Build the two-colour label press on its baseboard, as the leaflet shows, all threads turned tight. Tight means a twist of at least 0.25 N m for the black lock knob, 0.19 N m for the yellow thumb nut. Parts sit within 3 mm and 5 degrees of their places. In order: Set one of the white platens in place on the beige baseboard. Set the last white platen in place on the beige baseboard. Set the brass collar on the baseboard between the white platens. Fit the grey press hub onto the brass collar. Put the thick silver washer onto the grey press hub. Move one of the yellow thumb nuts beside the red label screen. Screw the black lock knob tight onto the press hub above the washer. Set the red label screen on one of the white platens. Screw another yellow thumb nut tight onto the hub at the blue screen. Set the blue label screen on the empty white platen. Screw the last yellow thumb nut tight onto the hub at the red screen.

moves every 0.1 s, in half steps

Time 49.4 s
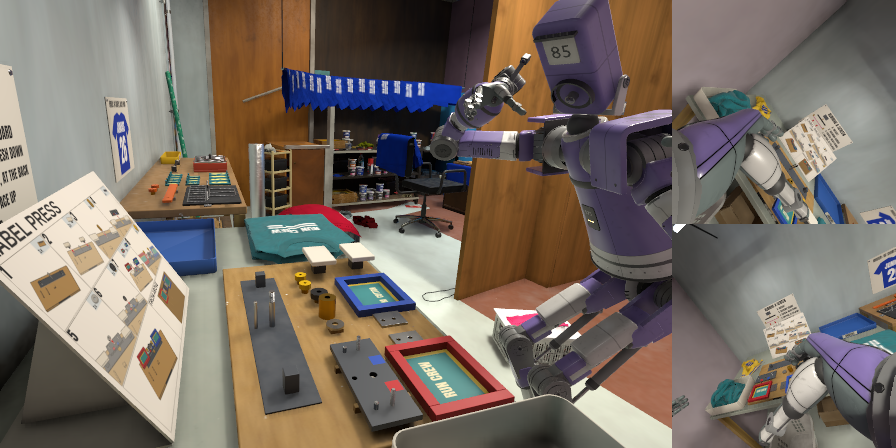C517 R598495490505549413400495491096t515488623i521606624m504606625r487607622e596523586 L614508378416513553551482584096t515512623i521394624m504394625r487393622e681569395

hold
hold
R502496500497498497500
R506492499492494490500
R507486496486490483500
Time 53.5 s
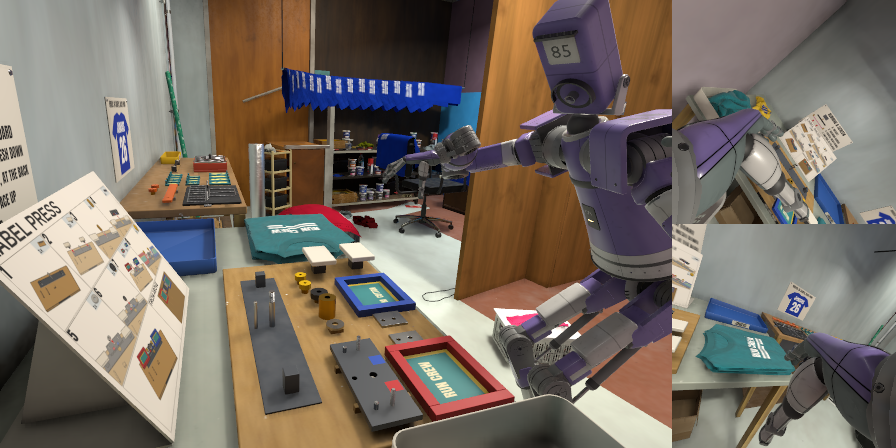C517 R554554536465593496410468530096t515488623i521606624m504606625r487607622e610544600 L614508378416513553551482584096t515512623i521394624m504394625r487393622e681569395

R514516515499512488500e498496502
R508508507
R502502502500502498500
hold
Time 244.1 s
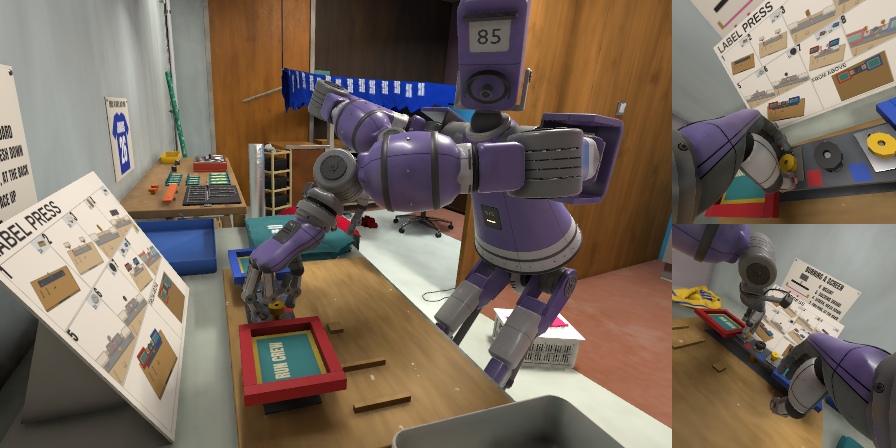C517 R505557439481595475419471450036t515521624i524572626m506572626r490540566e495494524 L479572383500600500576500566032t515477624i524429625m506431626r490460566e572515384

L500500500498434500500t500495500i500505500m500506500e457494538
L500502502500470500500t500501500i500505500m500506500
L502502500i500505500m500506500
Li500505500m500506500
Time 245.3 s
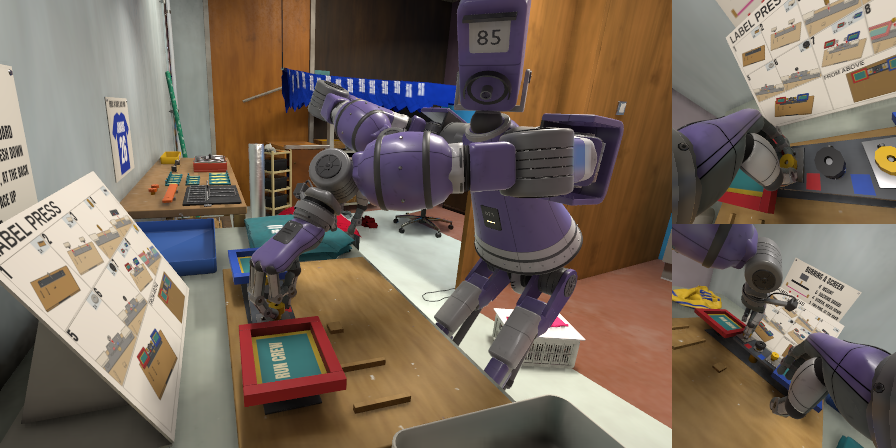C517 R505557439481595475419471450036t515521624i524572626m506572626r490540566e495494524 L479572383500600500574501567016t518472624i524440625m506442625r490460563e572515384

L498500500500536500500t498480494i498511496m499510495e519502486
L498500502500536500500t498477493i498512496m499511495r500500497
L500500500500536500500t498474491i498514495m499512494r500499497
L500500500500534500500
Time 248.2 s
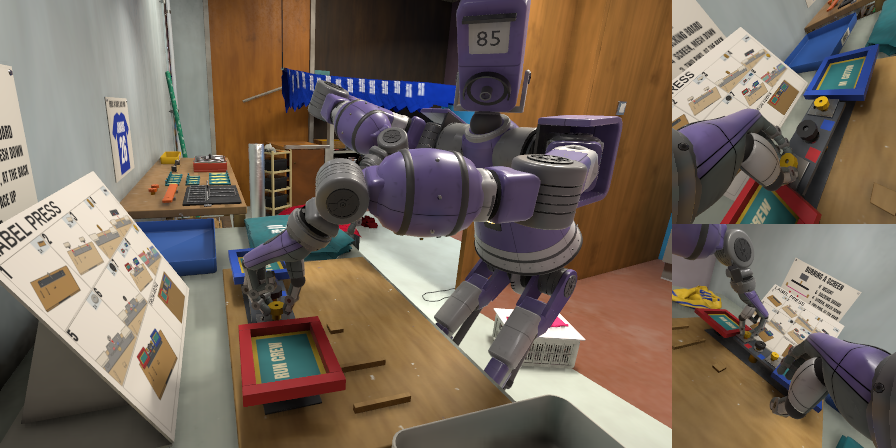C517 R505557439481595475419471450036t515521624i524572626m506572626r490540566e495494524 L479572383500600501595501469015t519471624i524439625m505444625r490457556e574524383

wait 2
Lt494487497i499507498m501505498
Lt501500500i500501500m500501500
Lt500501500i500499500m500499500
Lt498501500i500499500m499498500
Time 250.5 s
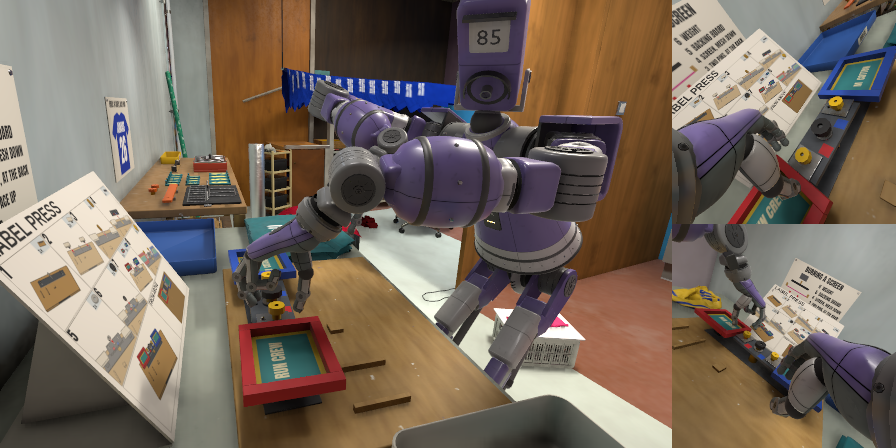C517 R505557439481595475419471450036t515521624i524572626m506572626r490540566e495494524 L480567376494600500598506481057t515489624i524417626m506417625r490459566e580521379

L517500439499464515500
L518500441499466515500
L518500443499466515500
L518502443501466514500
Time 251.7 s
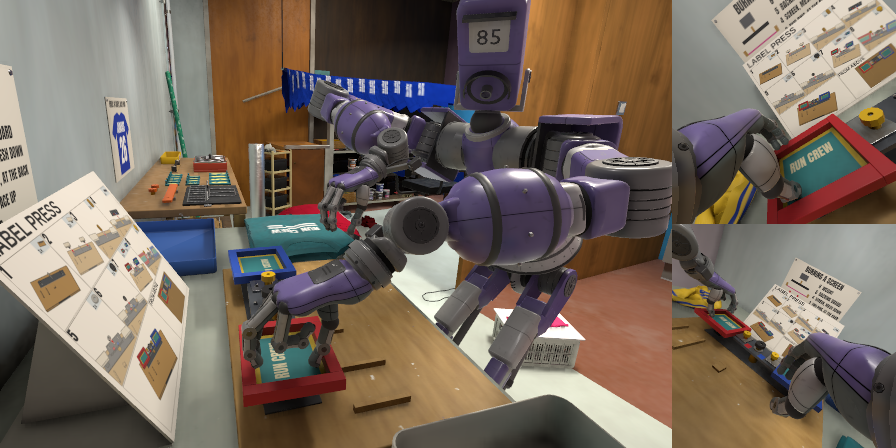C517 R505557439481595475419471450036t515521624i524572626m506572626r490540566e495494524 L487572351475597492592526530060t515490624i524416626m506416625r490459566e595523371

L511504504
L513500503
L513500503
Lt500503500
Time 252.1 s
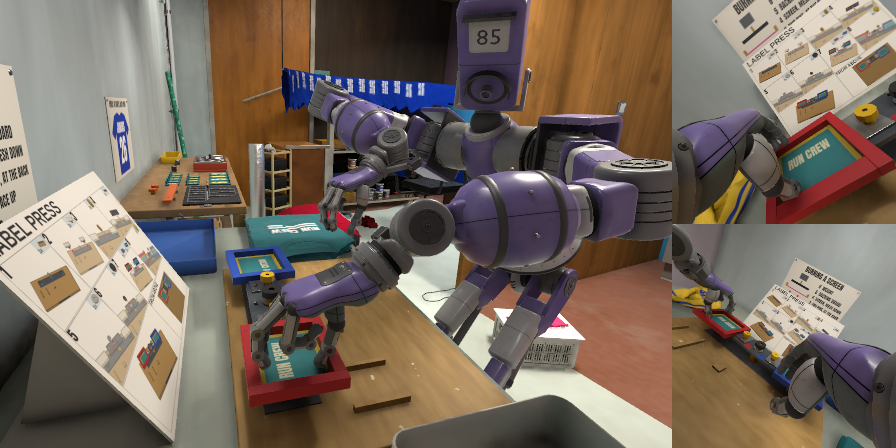C517 R505557439481595475419471450036t515521624i524572626m506572626r490540566e495494524 L489573352475597492592526530058t516488624i524416626m506416625r490459566e598523370

Lt499504500
Lt499505500
Lt499506500
L500498500t499506500
L498484498t499506500
L498466498t499506500
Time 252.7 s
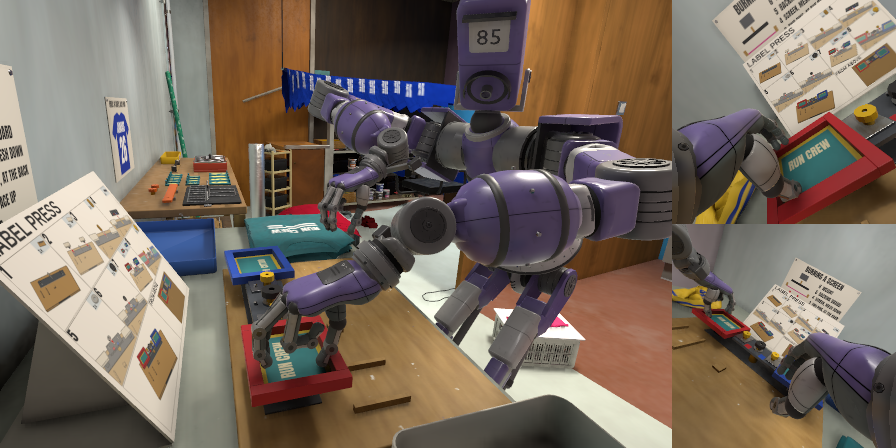C517 R505557439481595475419471450036t515521624i524572626m506572626r490540566e495494524 L490572352475597492592526530059t515490624i524416626m506416625r490459566e598523370

L511458502498502498500t499505500
L530464508496504499500t500501500
L561472516491508498500t500497500e562482484
L587480522491510496500e591482484
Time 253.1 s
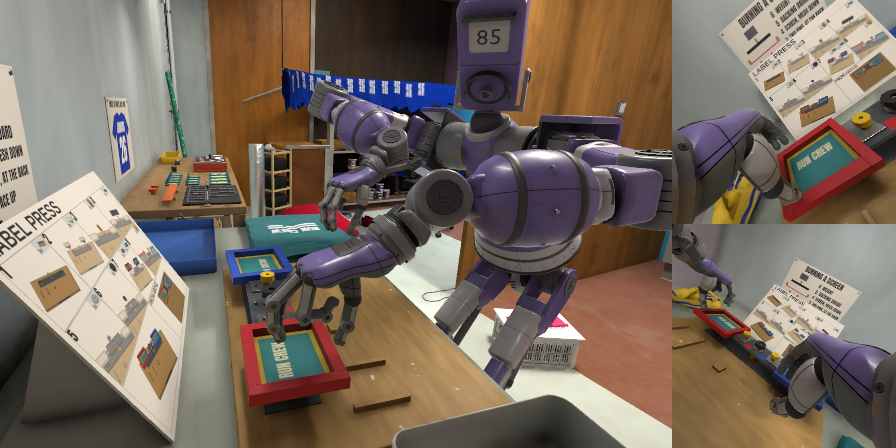C517 R505557439481595475419471450036t515521624i524572626m506572626r490540566e495494524 L496564353476597489593526526063t515494624i524416626m506416625r490459566e605519368

L602482525489512496500e604486488
L608482528489514496500e611490494
L611486529489516496500e611498503
L606482528489514496500e606498510
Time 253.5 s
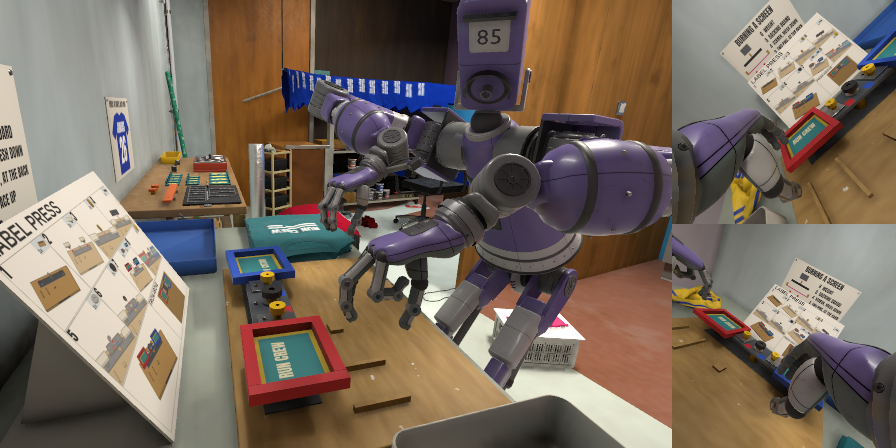C517 R505556439481595475419471450036t515521624i524572626m506572626r490540566e495494524 L519560359476596483595526515061t515491624i524416626m506416625r490459566e628517367

L604484527489514494500e602498517
L598484526490512494500
L580486520493510495500
L556492514495508497500
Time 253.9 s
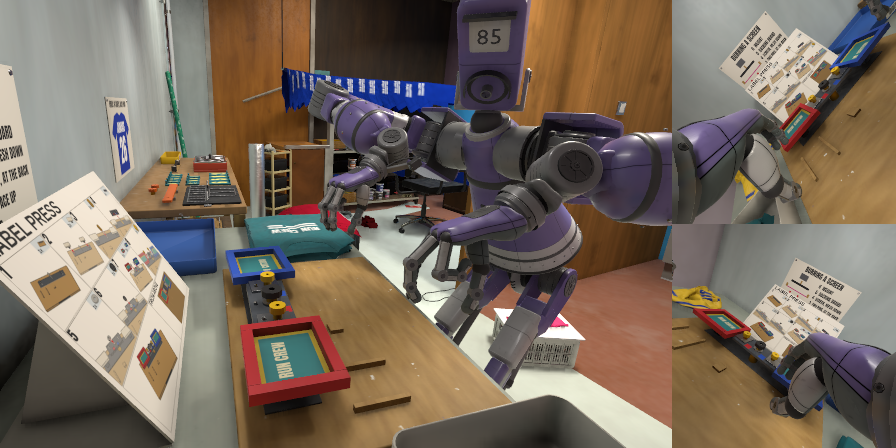C517 R505556439481595475419471450036t515521624i524572626m506572626r490540566e495494524 L537557363477595478597524506061t515491624i524416626m506416625r490459566e647518371

L528498508
L509500502
hold
L500500498500500500500
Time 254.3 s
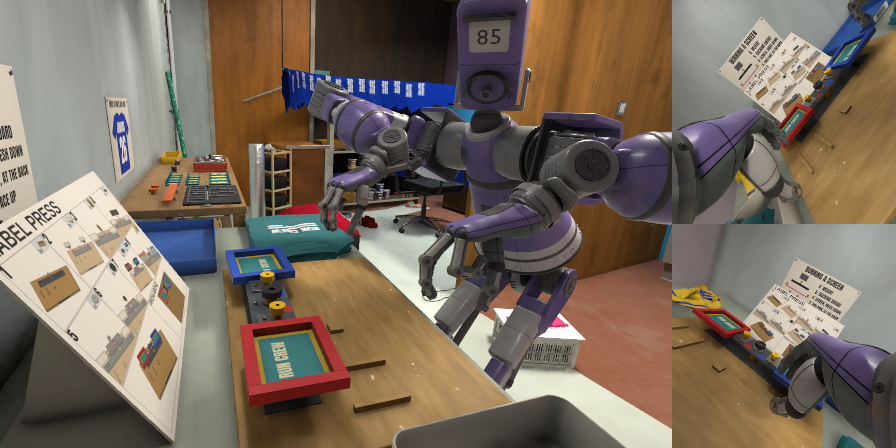C517 R505557439481595475419471450036t515521624i524572626m506572626r490540566e495494524 L542556365478595477597524503061t515491624i524416626m506416625r490459566e651518373

R496500501t500497501i500503500m500503500 L500500500
R480504502502504500500t500491501i500509500m500509500
R458510503504508499500t500489500i500512500m500512500
R435516504504510501500t500491500
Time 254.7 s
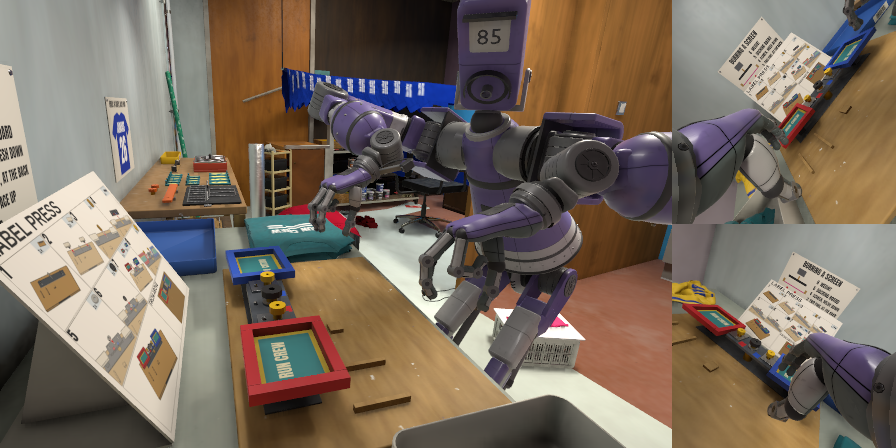C517 R501558440481595477417472451051t515514625i524580626m506580626r490540566e494495525 L542556365477595477597524502061t515491624i524416626m506416625r490459566e651518373

R417518506504514501500e498510517
R409520505506516501500e497510513
R407520506506516501500e497510507
R407522506507516503500e496512501
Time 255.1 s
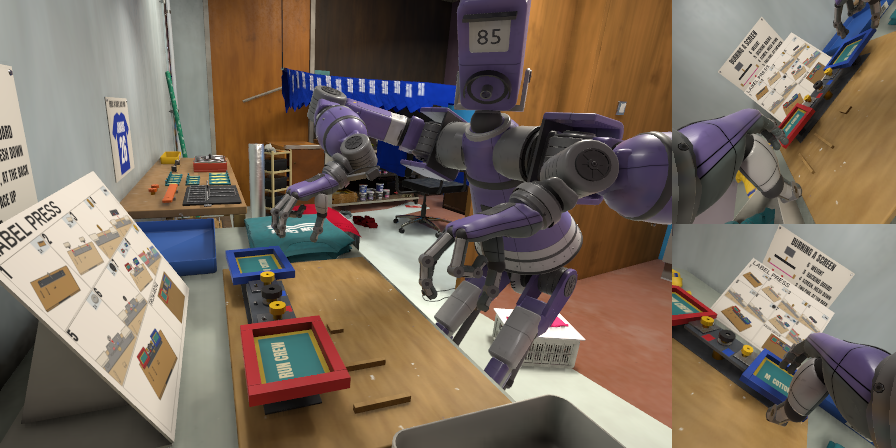C517 R480562441478596484412473461060t515509625i524584626m506585626r490540566e494497528 L542556365478595477597524502061t515491624i524416626m506416625r490459566e651518373

R409520505507516503500e497510495
R415518504506514501500
R419516505506514501500
R438514505504510501500
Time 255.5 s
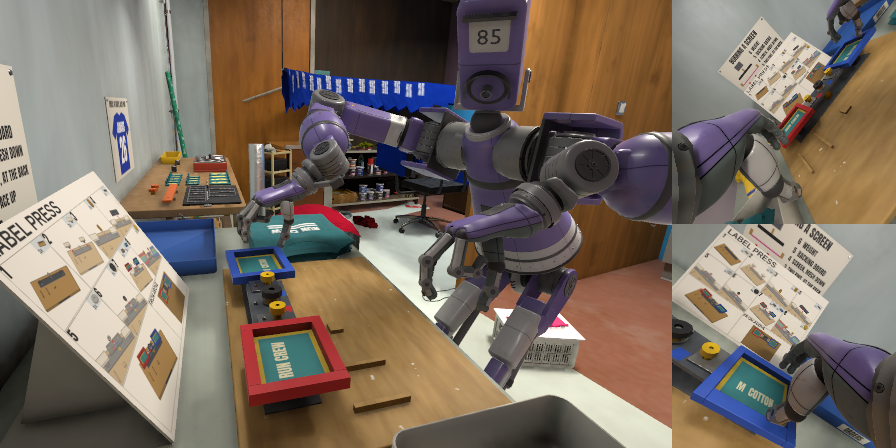C517 R462566443477597491408475469060t515509625i524584626m506585626r490540566e493500527 L542556365478595477597524503061t515491624i524416626m506416625r490459566e651518373

R458512503502506502500
R480516500500504502500
R494524499
R500526500
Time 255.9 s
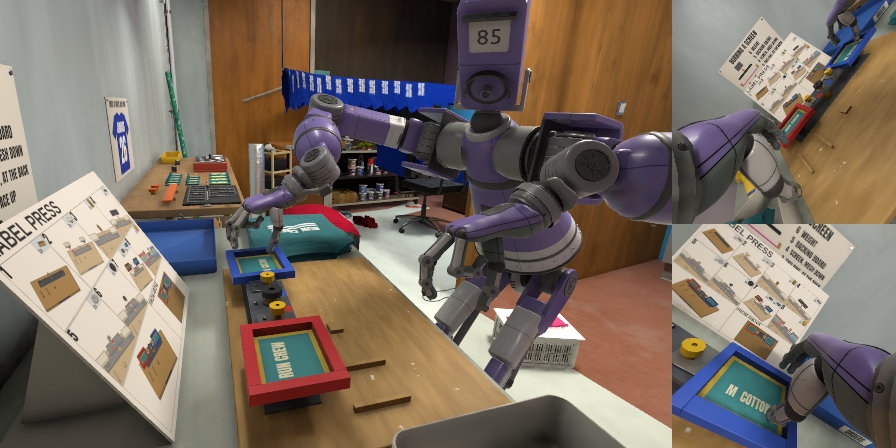C517 R458570443476597492408474471060t515509625i524584626m506585626r490540566e492503525 L542556365478595477597524502061t515491624i524416626m506416625r490459566e651518373

R502524502e499506494
R507516503
R509504502
R511500504 L500500500
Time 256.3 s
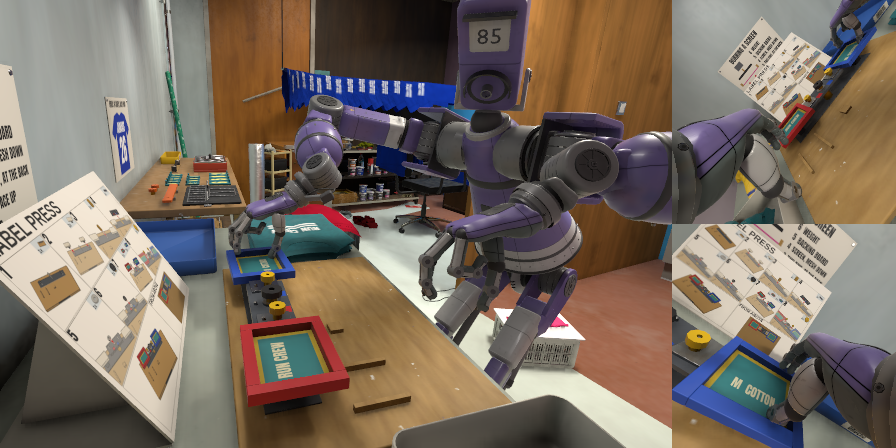C517 R459573443476597492408474471059t515510625i524584626m506585626r490540566e492503525 L542556365478595477597524502061t515491624i524416626m506416625r490459566e651518373

R511500504
hold
Rt500497500
hold
Rt499496499
R500498500t499495499
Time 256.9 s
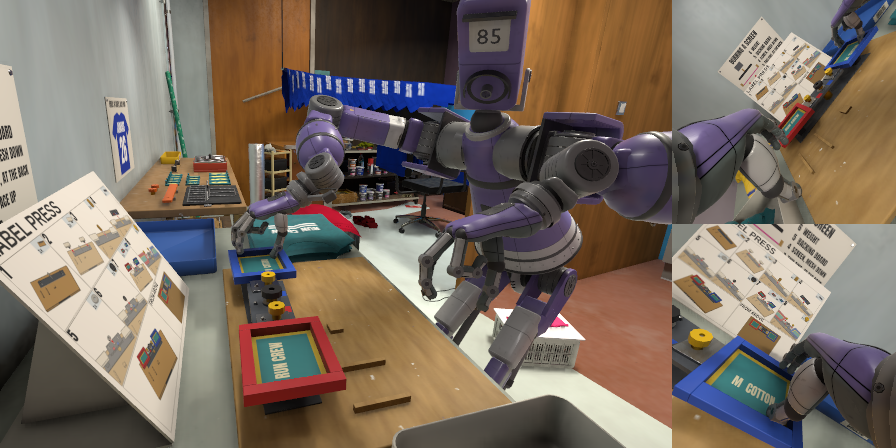C517 R460573444476597492408474471058t516512624i524584626m506585626r490540566e492503525 L542556365478595477597524502061t515491624i524416626m506416625r490459566e651518373

R498484498
R498468498t499494500
R503462497500498500500
R516464497498496500500t500500501
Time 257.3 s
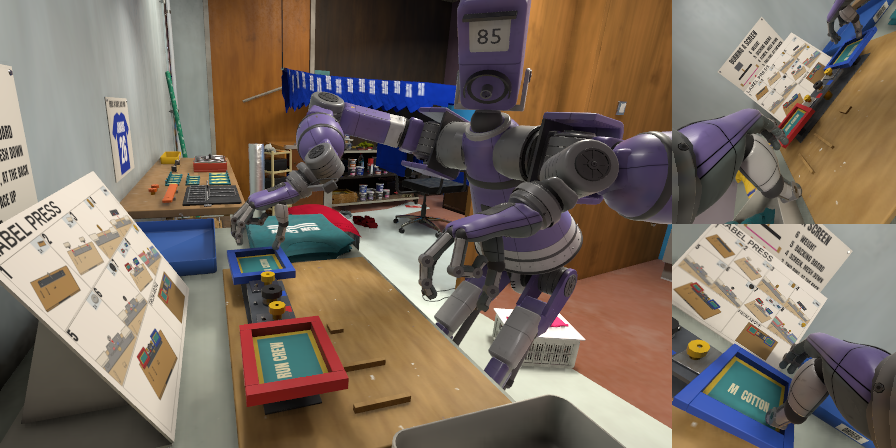C517 R460568443476597492408474470063t515506624i524584626m506585626r490540566e493501526 L542556365478595477597524502061t515491624i524416626m506416625r490459566e651518373

R544472497496492499500t500503500e506478509
R572480495496488499500
R589482493494484499500
R599480493494482499500
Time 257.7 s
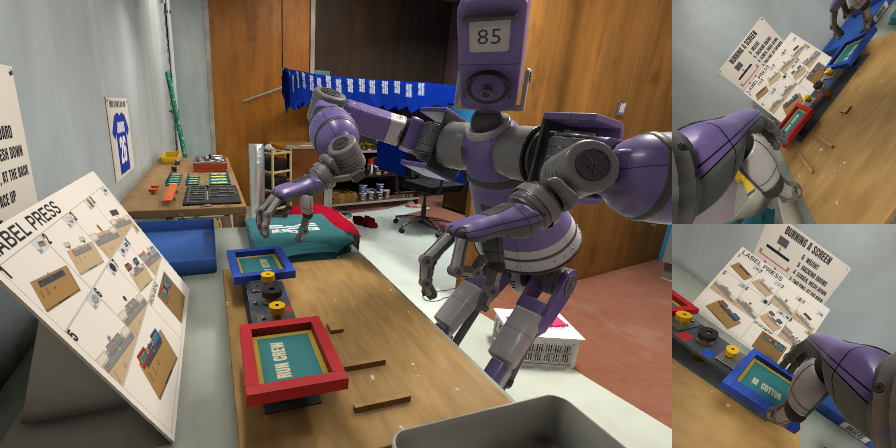C517 R474562442477596486411473463060t515509624i524584626m506585626r490540566e493498528 L542556365478595477597524502061t515491624i524416626m506416625r490459566e651518373

R597480493494484499500e505484495
R594482492493484497500e506484489
R592484492493484497500e505488485
R585484494493486497500e504488483
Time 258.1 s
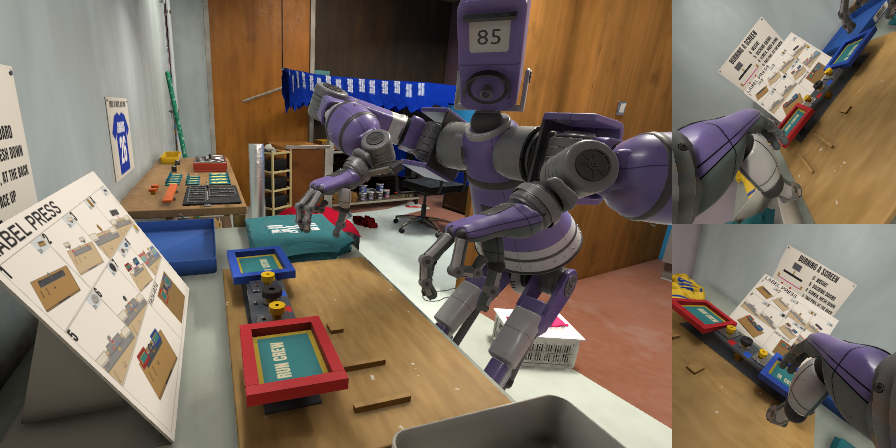C517 R497558440480595478416471454060t515509624i524584626m506585626r490540566e494495527 L542556365478595477597524502061t515491624i524416626m506416625r490459566e651518373

R566486494496488499500
R548492496498490498500
R524496499
hold
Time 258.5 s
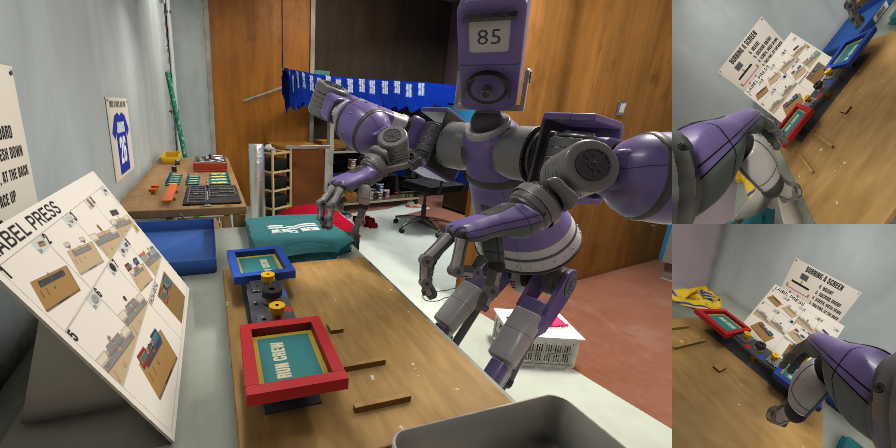C517 R505556439482595475419471450060t515509624i524584626m506585626r490540566e495493524 L542556365478595477597524502061t515491624i524416626m506416625r490459566e651518373

hold
hold
hold
hold
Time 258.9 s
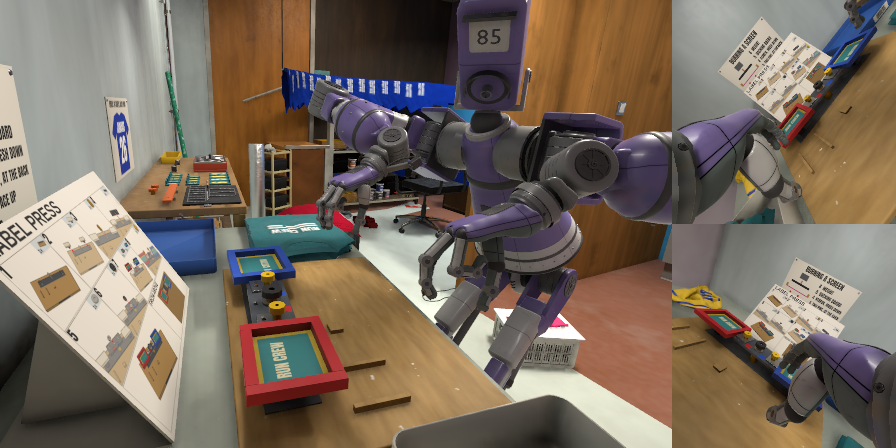C517 R505556439482595475419471450060t515509624i524584626m506585626r490540566e495493524 L542556365478595477597524502061t515491624i524416626m506416625r490459566e651518373

hold
hold
hold
hold
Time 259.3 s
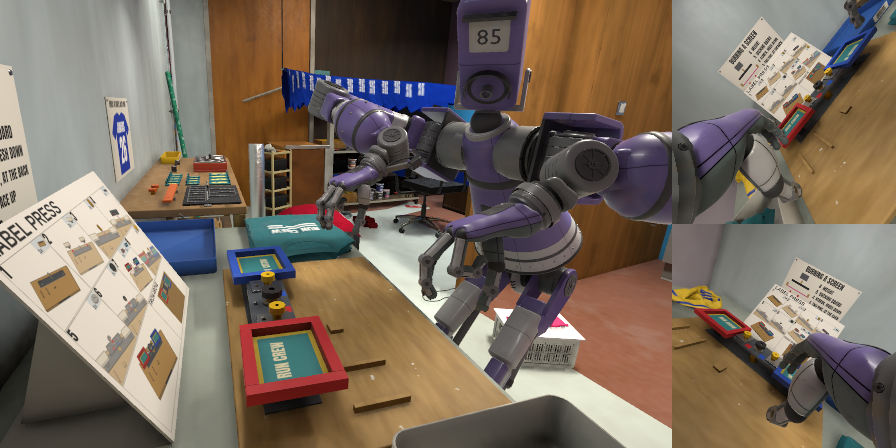C517 R505556439482595475419471450060t515509624i524584626m506585626r490540566e495493524 L542556365478595477597524502061t515491624i524416626m506416625r490459566e651518373

done
